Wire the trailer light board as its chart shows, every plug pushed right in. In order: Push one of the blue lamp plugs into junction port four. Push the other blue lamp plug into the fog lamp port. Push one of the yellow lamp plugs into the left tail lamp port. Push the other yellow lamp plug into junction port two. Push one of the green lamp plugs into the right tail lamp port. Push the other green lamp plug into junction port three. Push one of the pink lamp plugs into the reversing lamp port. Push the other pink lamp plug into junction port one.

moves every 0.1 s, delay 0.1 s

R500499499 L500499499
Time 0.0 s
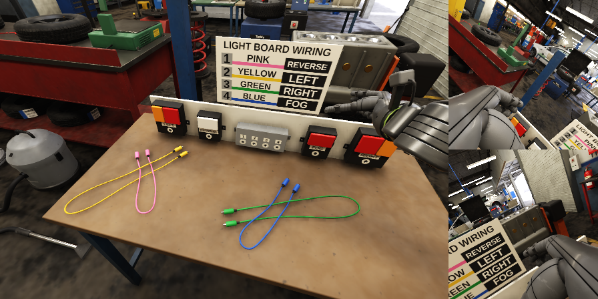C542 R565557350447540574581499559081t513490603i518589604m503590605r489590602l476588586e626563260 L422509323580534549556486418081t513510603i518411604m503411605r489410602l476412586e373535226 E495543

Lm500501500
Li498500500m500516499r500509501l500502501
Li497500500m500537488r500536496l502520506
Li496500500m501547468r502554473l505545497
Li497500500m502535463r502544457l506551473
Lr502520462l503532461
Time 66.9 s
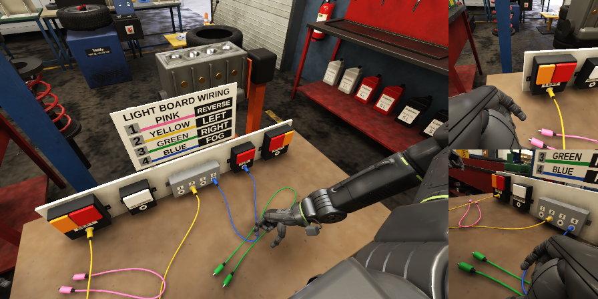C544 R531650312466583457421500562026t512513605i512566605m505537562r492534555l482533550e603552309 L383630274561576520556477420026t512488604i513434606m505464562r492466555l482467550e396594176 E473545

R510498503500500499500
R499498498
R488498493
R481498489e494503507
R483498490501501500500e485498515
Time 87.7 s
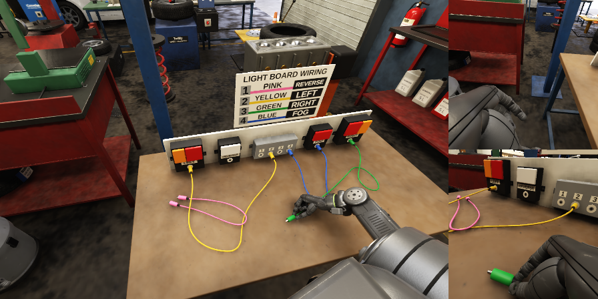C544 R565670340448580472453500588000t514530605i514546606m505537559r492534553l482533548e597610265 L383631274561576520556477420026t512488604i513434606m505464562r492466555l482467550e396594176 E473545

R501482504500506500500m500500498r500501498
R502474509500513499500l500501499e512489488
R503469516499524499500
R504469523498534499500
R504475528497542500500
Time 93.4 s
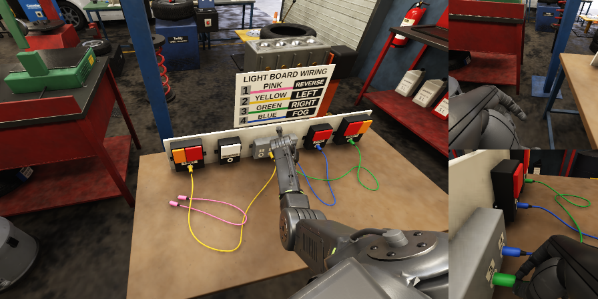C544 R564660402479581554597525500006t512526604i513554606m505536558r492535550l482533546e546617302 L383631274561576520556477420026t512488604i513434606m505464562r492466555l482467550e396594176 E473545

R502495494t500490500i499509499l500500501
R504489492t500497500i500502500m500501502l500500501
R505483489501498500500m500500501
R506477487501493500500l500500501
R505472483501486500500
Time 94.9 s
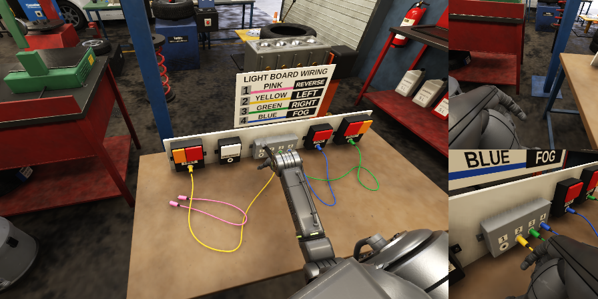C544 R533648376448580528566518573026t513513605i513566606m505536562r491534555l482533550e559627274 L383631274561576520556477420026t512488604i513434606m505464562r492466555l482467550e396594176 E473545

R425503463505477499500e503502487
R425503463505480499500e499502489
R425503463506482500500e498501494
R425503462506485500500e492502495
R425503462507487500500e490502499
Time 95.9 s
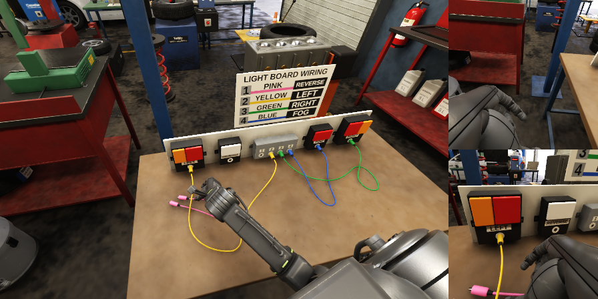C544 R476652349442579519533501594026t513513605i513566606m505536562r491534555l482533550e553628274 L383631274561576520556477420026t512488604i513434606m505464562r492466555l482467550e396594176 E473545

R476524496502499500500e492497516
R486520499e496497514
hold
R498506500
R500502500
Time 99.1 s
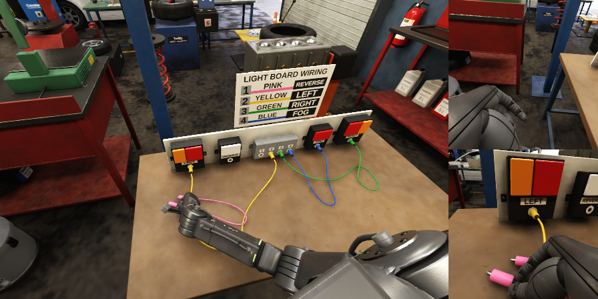C544 R460670350443580519532500595000t514529606i514545606m505536562r491534555l482533550e543626283 L383631274561576520556477420026t512488604i513434606m505464562r492466555l482467550e396594176 E473545

Rm500500497r500500497
Rm500500497
R501500499m500500497r500500498l500500498
R501497499
R503492500
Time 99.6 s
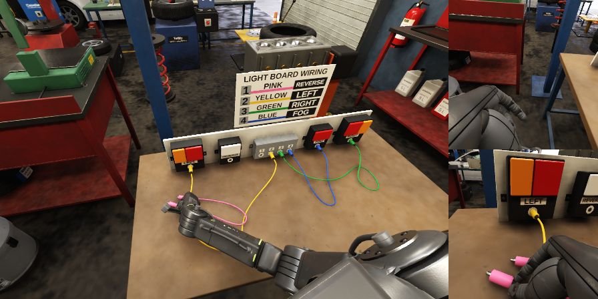C544 R460670350443580519532500595000t513528605i514543605m506537558r492534552l482534547e543626282 L383631274561576520556477420026t512488604i513434606m505464562r492466555l482467550e396594176 E473545

R507482502499500500500t500509498i501494498r500501499e510497508
R514473505497501501500e517495512
R527469510492502502500e527493516
R541469515486503504500e533491518
R555475522477506506500e540487522
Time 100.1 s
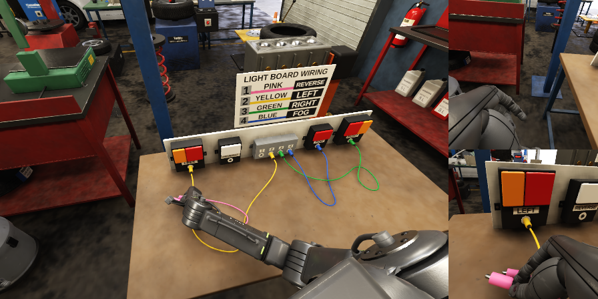C544 R466661352442580515534507594000t512528605i514542605m506536557r492534551l482534546e550625286 L383631274561576520556477420026t512488604i513434606m505464562r492466555l482467550e397594176 E473545

R565481526471509508500e544482526
R571487529468514510500e543481524
R575490530468519512500e539482518
R576492530471524513500t501511497i501493498e537482513
R576493529474529513500e541476514
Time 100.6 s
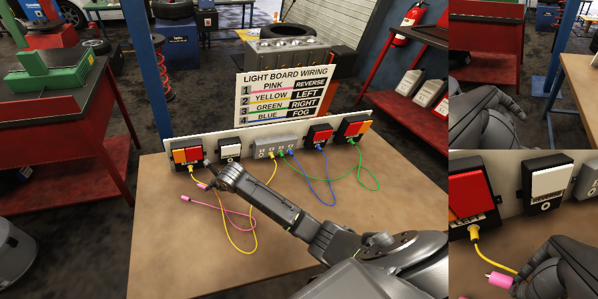C544 R493656362433574496548547574000t512528605i514542605m506536557r492534551l482534546e566618294 L383631273561576520556477420026t512488604i513434606m505464562r492466555l482467550e396594175 E473545

R568497528479535513500e536478512
R558502528482540512500m500500499r500500499e527482510
R539508527486544511500e508492508
R523513527490546509500e490501505
R508516525493542506500
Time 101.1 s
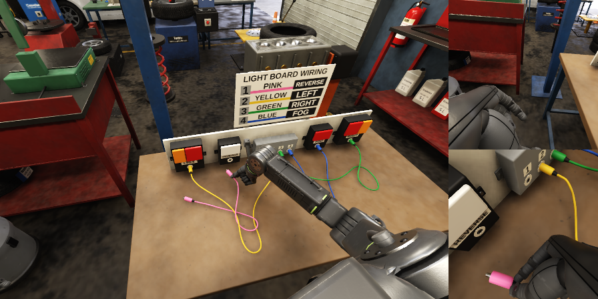C544 R513657374424562519565570529000t512529605i514543606m506536556r492534550l482534546e575613297 L383630273561576520556477420026t512488604i513434606m505464562r492466555l482467550e396594176 E473545

R500515523496536504500
R497512518498525502500
R497508513499515501500
R498504507500507500500
Rt501509498i501493498
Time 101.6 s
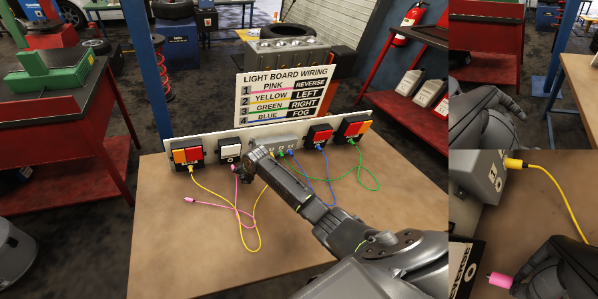C544 R513662382432561541567574503000t512529605i514543606m506536556r492534550l482534546e566615299 L383631273561576520556477420026t512488604i513434606m505464562r492466555l482467550e396594175 E473545

R500500501
hold
hold
hold
R500498504501498500500
R499497508501497500500
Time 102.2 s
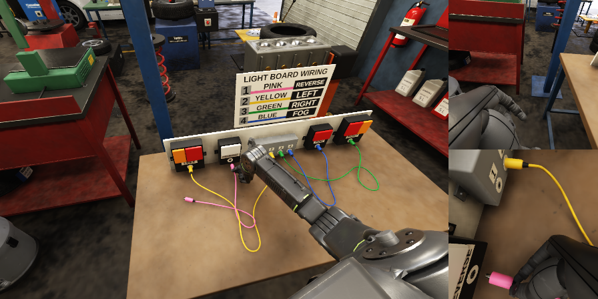C544 R513662383432561542568574503000t512528606i514543605m506536556r492534550l482534546e565615299 L383631273561576520556477420026t512488604i513434606m505464562r492466555l482467550e396594176 E473545

R498498509501497500500
R498498509
R499499507
R499499506
R499499505
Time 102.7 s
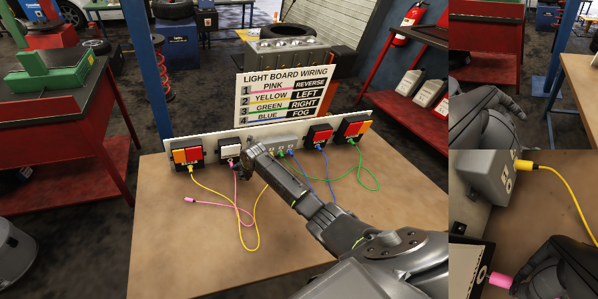C544 R512662386431560540568573505000t512528606i514543605m506536556r492534550l482534546e563614302 L383631273561576520556477420026t512488604i513434606m505464562r492466555l482467550e396594175 E473545

R500499504
Rt501508498i501495498m500500501r500500501
hold
Ri501495498
Rt501505499i500501501m500500501r500500501l500500501
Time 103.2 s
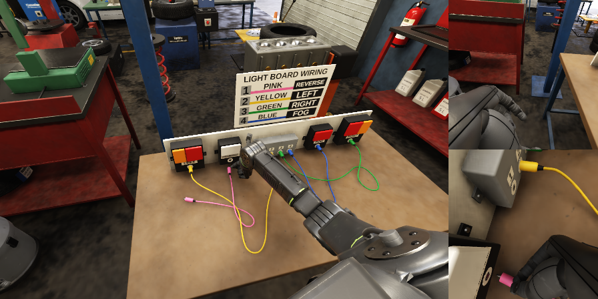C544 R512661388431560540568573505000t512531605i515539604m506536557r492534551l482534546e562614303 L383631273561576520556477420026t512488604i513434606m505464562r492466555l482467550e396594175 E473545

Rt500505499m500500503r500500502l500500502
Rr500500503
Rm500500503l501499502
Rt501505499
R500500499r500500501
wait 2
Rm500500501l500500501
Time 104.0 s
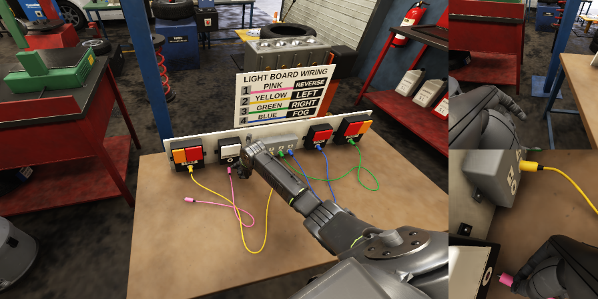C544 R511662388431560540568573505000t512533605i515542605m506536562r492534555l482532549e562614303 L383631273561576520556477420026t512488604i513434606m505464562r492466555l482467550e396594175 E473545

hold
hold
Ri500498499m500500499
Ri500499499m500500499l500500499
Rt501503499i500501500
Rm500500501
Rl500500501
Rt500503499r500500501
hold
hold
Rt501504499
hold
Ri500501500
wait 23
Rr500500499
hold
Rl500500499
hold
Rt500504499
Rm500500499
Ri500500499
Rt501504499
hold
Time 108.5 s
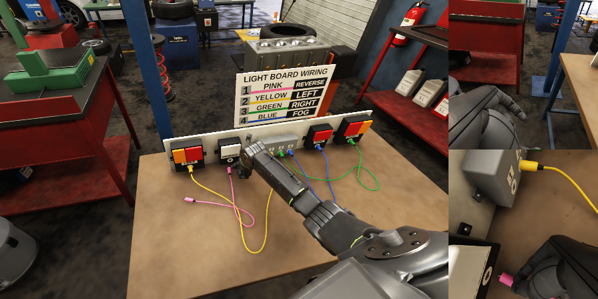C544 R511662388431560540568573505000t512532605i515541605m506536562r492534555l482532549e562614303 L383631273561576520556477420026t512488604i513434606m505464562r492466555l482467550e396594175 E473545

Rt501503499i500501500
Ri500502500m500500501
Rl501500501
Ri500501500r500500501
hold
hold
hold
Rr500500499l500500499
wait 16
Rt501504499
hold
Rm500500499
Rt500504499
hold
hold
hold
hold
Rt501504499i500500499
hold
hold
Rt501503499i500501500
hold
Rm500500501
hold
hold
hold
hold
Rm500500499
hold
hold
R500499497502500498500
R500498495504500495500t500500499i499505501
R500498490506500489500t500489500i498516502m500500501r500500501
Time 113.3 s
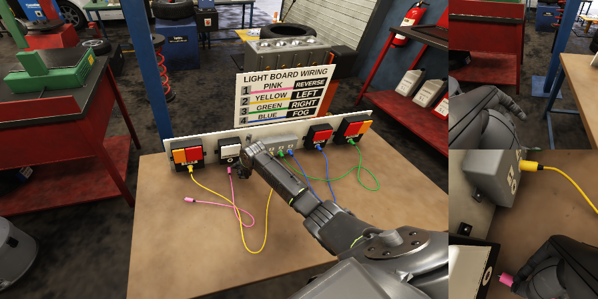C544 R511662387432561541568573506000t512532605i515541605m506536561r492534555l482532549e562614302 L383631273561576520556477420026t512488604i513434606m505464562r492466555l482467550e396594175 E473545

R501497486509501484500t500481499i498525501l500500501
R500496483512501479500t500481500i498526501
R499496482513501477500t500488500i499514498e499505493
R497496482513501477500i500505498e493508491
R497496483513501478500t500499500e473522473
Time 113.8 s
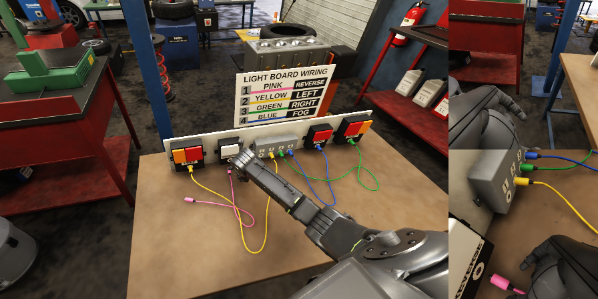C544 R512661382448570550584553514027t512512605i512567606m506536562r492534555l482532550e562616299 L383631273561576520556477420026t512488604i513434606m505464562r492466555l482467550e396594176 E473545

R499497485511501482500e464527464
R502499488508501486500t501501500i500499500e465524465
R503500492e477514477
R503500496502501495500
R502500498
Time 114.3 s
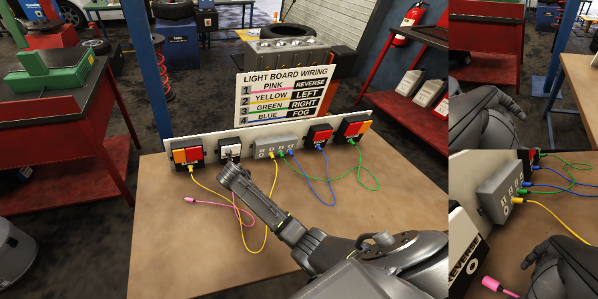C544 R512660378463572558593532519026t513512605i513566605m506536562r492534556l482532550e553624289 L383631274561576520556477420026t512488604i513434606m505464562r492466555l482467550e397594176 E473545

hold
hold
hold
R497506504501500496500t500505500i500495500e487500502
R494513510502501493500e476499504
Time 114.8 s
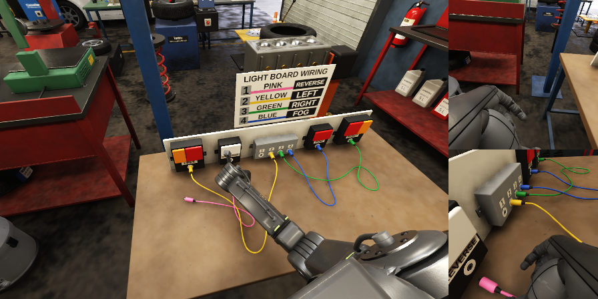C544 R512660378465573559594530518025t513513605i513565605m506536562r492534556l482532550e551624288 L383631274561576520556477420026t512488604i513434606m505464562r492466555l482467550e396594176 E473545

R490520515502501489500t500505500i500495500e468496510
R488522517502501489500t500505500i500495500
R489521516502500490500t500505500i500495500
R492517513t500505500i500495500
R495512509t500505500i500495500
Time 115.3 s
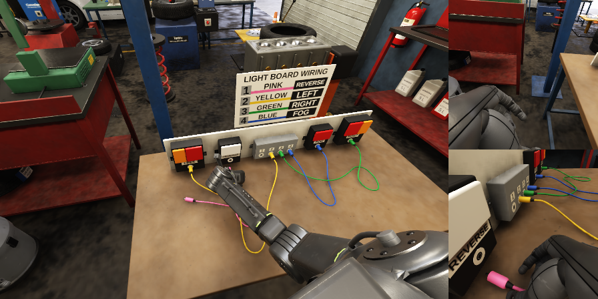C544 R508669384475575561597517518013t513521605i513557605m506536562r492534556l482532550e540622293 L383631273561576520556477420026t512488604i513434606m505464562r492466555l482467550e397594175 E473545

R498507506t500505500i500495500
R500503503500500499500t500505500i500495500
R500502501t500505500i500495500
Rt499506500i500495500
Rt500506500i501495500
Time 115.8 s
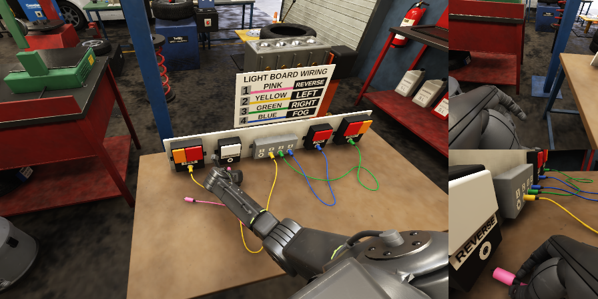C544 R507670386477575561597515518001t513528605i513548605m506536562r492534556l482532550e538620295 L383631274561576520556477420026t512488604i513434606m505464562r492466555l482467550e396594176 E473545

Rt500506499i501495500
Rt500504498i500497499
Rt500506498i500495498m500500498r500500498l500500498
Rt501508498i501493498m500500497
Rr500500497l501500498
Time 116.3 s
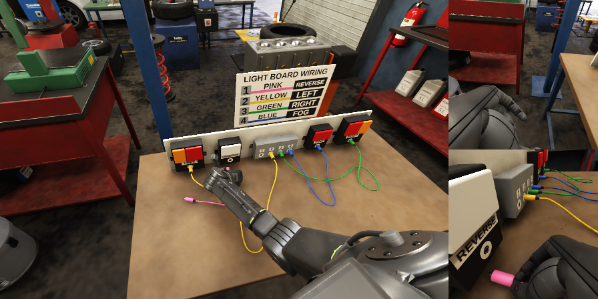C544 R507670386477575561597515518000t512531605i514546606m506536560r492534554l482532549e538620295 L383631274561576520556477420026t512488604i513434606m505464562r492466555l482467550e396594176 E473545

R501498498499500502500t501508498m500500497l501500498
R502495498499500503500
R504491497498501506500m500500498r500500498l500501499
R505487496496502510500l500501499
R508485495495503516500r500501499
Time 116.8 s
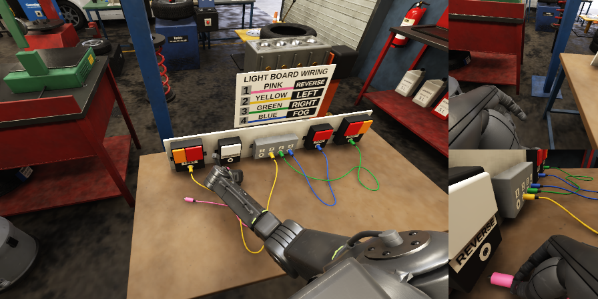C544 R508668385473575560596521517000t512531605i514546606m506536557r492534551l482533547e540621293 L383631273561576520556477420026t512488604i513434606m505464562r492466555l482467550e397594175 E473545

R510486495493503520500
R512486495493503523500
R513488495492503525500
R511489496493503525500e517503494
R510491498493502524500
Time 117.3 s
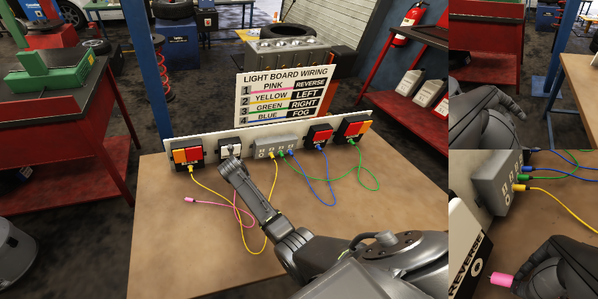C544 R511664383456571555588547510000t512531605i514547606m506536557r492535551l482533546e544623290 L383631273561576520556477420026t512488604i513434606m505464562r492466555l482467550e396594176 E473545

R507494499495502520500
R505496501496501515500
R503497501498501509500
R502498500499500505500
hold
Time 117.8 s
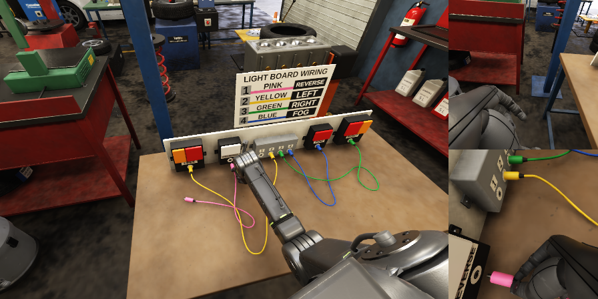C544 R512661383441562552575566505000t512531605i514547606m506536557r492535551l482533546e549624289 L383631273561576520556477420026t512488604i513434606m505464562r492466555l482467550e396594176 E473545

hold
hold
hold
R500499503500499500500
R499499506501498500500
R499499508501497500500
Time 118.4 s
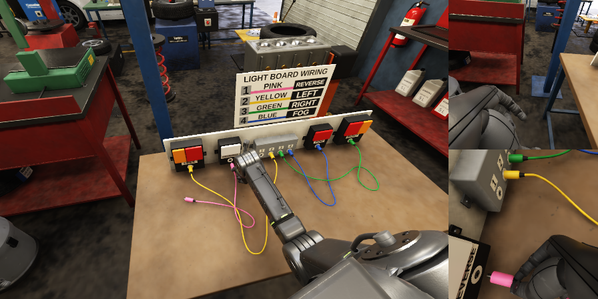C544 R512661384440562551574567506000t512531605i514547606m506536557r492535551l482533546e549623290 L383631273561576520556477420026t512488604i513434606m505464562r492466555l482467550e396594176 E473545

R499499508
R500499507
R500499506
R500499505
R500499504
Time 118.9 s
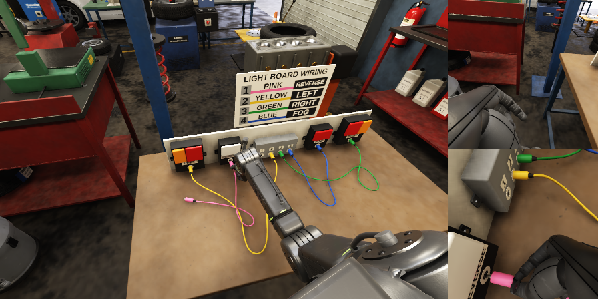C544 R511661386439561550574567508000t512531605i514547606m506536557r492535551l482533546e548622292 L383631273561576520556477420026t512488604i513434606m505464562r492466555l482467550e396594176 E473545

hold
hold
R500500501
hold
hold
hold
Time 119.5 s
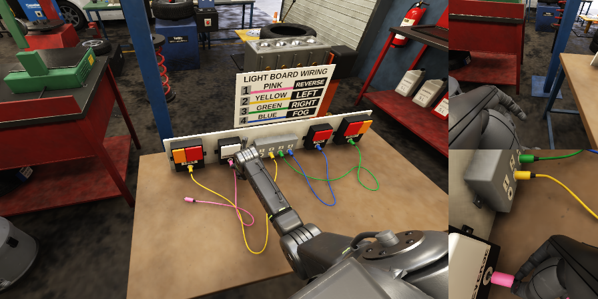C544 R511661387439562550574567507000t512531605i514547606m506536557r492535551l482533546e547622293 L383631274561576520556477420026t512488604i513434606m505464562r492466555l482467550e396594176 E473545

R500499502t502511497i502489496
R499498505t502516494i502484493m500501499r499500498l500501499
R498498506t503517494i503483493m500500498l500500498
R497498507m500500497l500500498
R497498508r500501498l500500498
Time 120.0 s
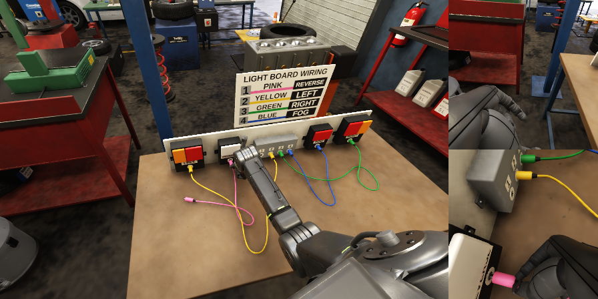C544 R511661388439562550574567507000t510533604i513546606m506537555r491535549l482534545e547621294 L383631274561576520556477420026t512488604i513434606m505464562r492466555l482467550e396594176 E473545

R496498509t503509497i502490496m500501499l500501499
R497498510
R497499510i502490497m500500502r500500501l500500502
hold
Rm500499502r500499502
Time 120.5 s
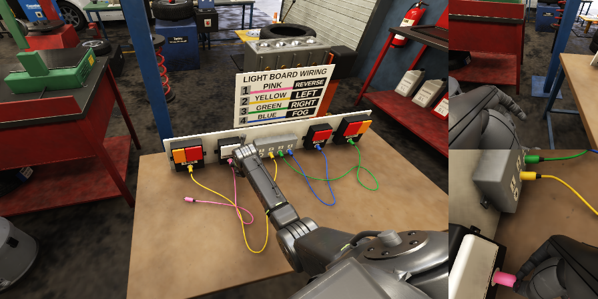C544 R510660391440562550574567507000t510534604i513548606m506537556r491535549l482534545e545620297 L383631274561576520556477420026t512488604i513434606m505464562r492466555l482467550e396594177 E473545

hold
R497500506
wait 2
R498500502t502505498i501491497
R498500499t501502499i501497499
R499501497t500499500i500501500
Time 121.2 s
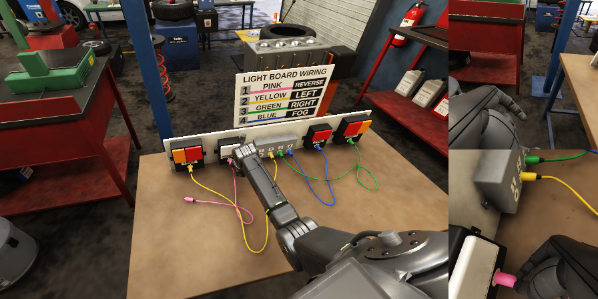C544 R510660391440562550574567507000t510535604i513549607m506536557r492535550l482534546e545621296 L383631274561576520556477420026t512488604i513434606m505464562r492466555l482467550e396594177 E473545

R499500496t500498500
R501499496t500498500i500502500
R503497496t500497500i500502500
R507493494t500494500i499505499m500500501r500500501l500500501
R512488493500499500500t501489501i499509499m500500502r500499502
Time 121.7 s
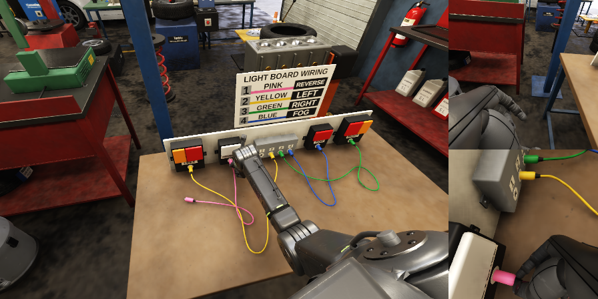C544 R510660389439561551574567507000t511532604i513552607m506537557r492535550l482534546e547621294 L383631273561576520556477420026t512488604i513434606m505464562r492466555l482467550e396594175 E473545

R516483492500494500500t502484501i500512499m500501503r500499504l500500501
R519479491500488500500t501485500i500512499m500501503l500500501
R519478492501477499500t501490500i500507500m500500502l500500501e534496501
R516479493502467498500i500503500m500499503r500500502l500500501e546489508
R510481493503459496500l500500501e558479515
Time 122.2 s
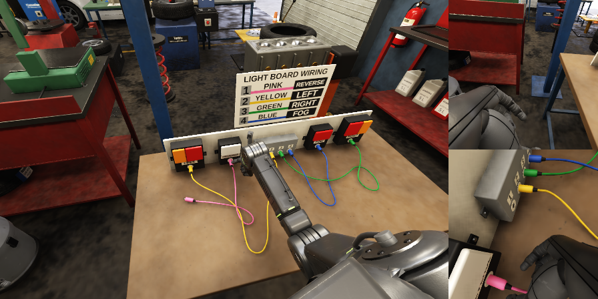C544 R516653385433562541573566519025t512514604i512566605m506537560r492534554l481534547e557621293 L383631273561576520556477420026t512488604i513434606m505464562r492466555l482467550e396594176 E473545

R504483490505454494500l501499502e563469521
R494488483507452492500l501499502e555469518
R482493474510452491500l501499502e540476511
R467497465515454490500
R455501457520457489500
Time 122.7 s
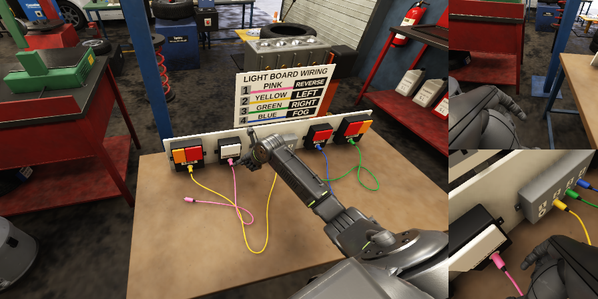C544 R514648378426568503553555564026t512513604i513566605m506536562r492534556l482533550e576612298 L383630273561576520556477420026t512488604i513434606m505464562r492466555l482467550e396594175 E473545

R447503451526463489500e500511481
R443505448531469489500
R445509451532477492500
R449513457530484494500
R459519469523490496500
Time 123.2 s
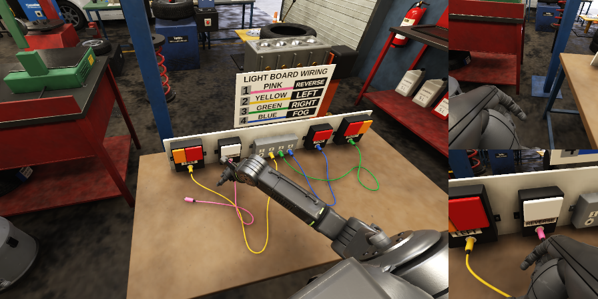C544 R494651360439579499523518596026t512513604i513566605m506536562r492534556l482533550e573618289 L383631273561576520556477420026t512488604i513434606m505464562r492466555l482467550e396594176 E473545

R468524480516495498500
R478523490
R486519495505499500500
R493512498
hold
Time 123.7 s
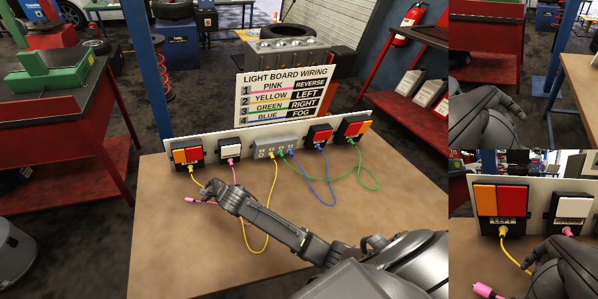C544 R483659355441580510517500599026t512513604i513566605m506536562r492534556l482533550e566623282 L383631274561576520556477420026t512488604i513434606m505464562r492466555l482467550e396594176 E473545

hold
R501500500
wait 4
R502499500
hold
hold
R501500500
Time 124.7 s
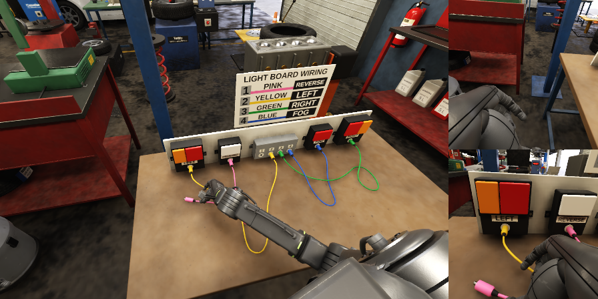C544 R482660355441580510517499599026t512513604i513566605m506536562r492534556l482533550e566624282 L383631274561576520556477420026t512488604i513434606m505464562r492466555l482467550e396594176 E473545

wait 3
R495506499500501500500t500505500i500495500
R490513498500503500500
R484520498499504500500t500505500i500495500
R481522498499504500500t500504500i500494500
R482521499500504500500t500504500i500494500
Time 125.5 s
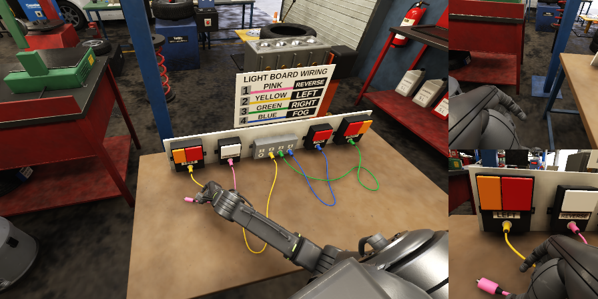C544 R479664355441580512519500598019t512517605i513561605m506536562r492534556l482533550e560626280 L383631274561576520556477420026t512488604i513434606m505464562r492466555l482467550e396594176 E473545

R486518499t500504500i500494500
R491513500t500504500i500494500
R495508500t500505500i500494500
R497504500t500505500i501494500e496500504
Rt500505500i501494500
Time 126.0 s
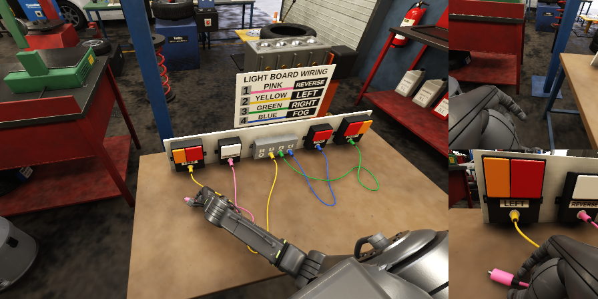C544 R474670355441580513522500598008t513524605i513551606m506536562r492534556l482533550e554627279 L383631274561576520556477420026t512488604i513434606m505464562r492466555l482467550e396594176 E473545

Rt500505500i501494500
Rt500505500i501494500
Rt499506500i500495499
Rt499503499
Rt499506498i501493498m500500498r500500498l500500499
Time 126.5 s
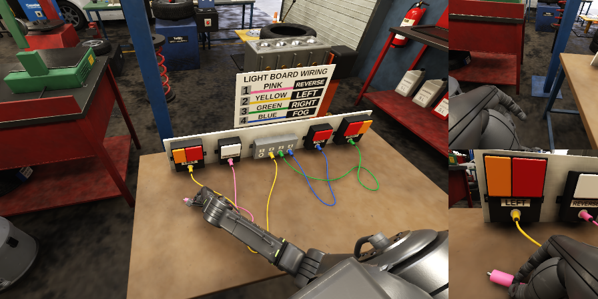C544 R474670355441580513522500598000t514528605i514545606m506536562r492534556l482533550e554627280 L383631274561576520556477420026t512488604i513434606m505464562r492466555l482467550e396594176 E473545

Rm500500497l500500498
R501500500t499507498i501492498r500500497
R502496500m500500497l500500498
R503491500
R508481502499500500500m500500498r500501498l500501498
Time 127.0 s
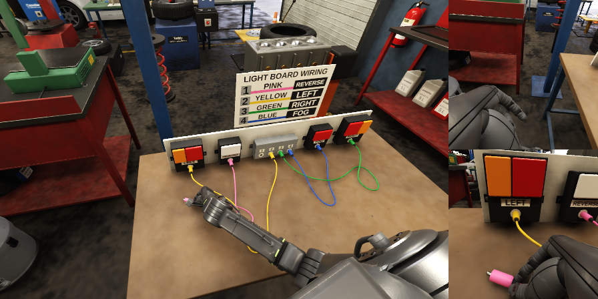C544 R474670355442580513522500598000t513528605i514543605m506536559r492533553l482533548e554627280 L383631274561576520556477420026t512488604i513434606m505464562r492466555l482467550e396594176 E473545

R515472504
R529468508497501500500
R543469513496503501500
R557476518494505502500e543485511
R568482522492508502500e547482510
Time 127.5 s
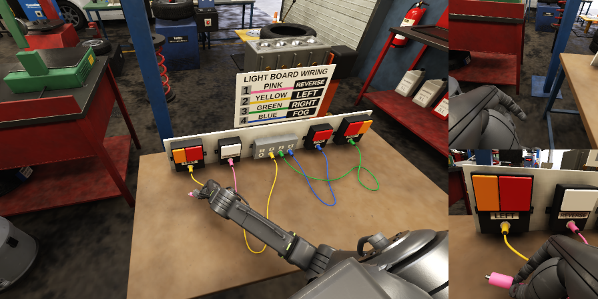C544 R483660358442580512524503597000t513528605i514543605m506536557r492534551l482534546e565624283 L383631274561576520556477420026t512488604i513434606m505464562r492466555l482467550e396594176 E473545

R575488524491512503500e546481507
R578491525491516503500e542481503
R579493525492520503500e535484498
R579494524493524503500e529486495
R579494524494528503500
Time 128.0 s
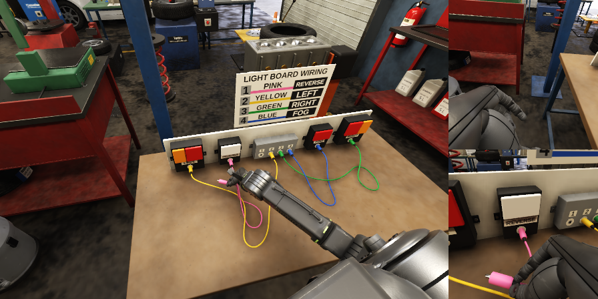C544 R512655367441579514542515590000t513528605i514543605m506536557r492534551l482534546e581617283 L383630273561576520556477420026t512488604i513434606m505464562r492466555l482467550e396594176 E473545

R578495524495532503500
R573497524496536503500
R565500525497540502500e488507500
R549508526497545502500t500508498e470514508
R531513528498547501500i501494498e453516518
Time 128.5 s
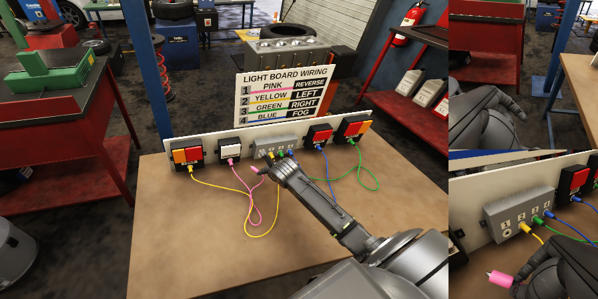C544 R539654377446578532572523565000t513528605i514543605m506536557r492534551l482534546e583616281 L383631274561576520556477420026t512488604i513434606m505464562r492466555l482467550e396594176 E473545

R513517528499544501500m500501499e444515524
R501517526500537500500t501509498r500501499
R495513521500526500500
R494508515500516499500
R496504508
